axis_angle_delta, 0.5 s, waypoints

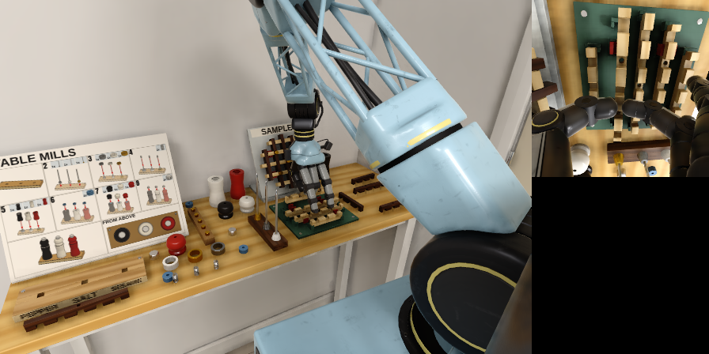R 680 -123 65, -8 -2 -100, -100 -6 8, 4, tips 0 -16 158, 30 94 176, 0 12 160, -30 101 174. Base. Camera -74 313 547, 83 -34 -44, -38 -93 -1

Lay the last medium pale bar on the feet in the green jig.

position: 0.0 0.6 -1.2; rotation: 0.90 0.43 0.06 0.3; gripper: 0.0; thumb: 0.0 0.9 -0.6; index: 0.0 0.0 0.0; middle: 0.0 -1.4 -0.8; ring: 0.0 -0.3 0.2
base: 0.0 0.0 0.0
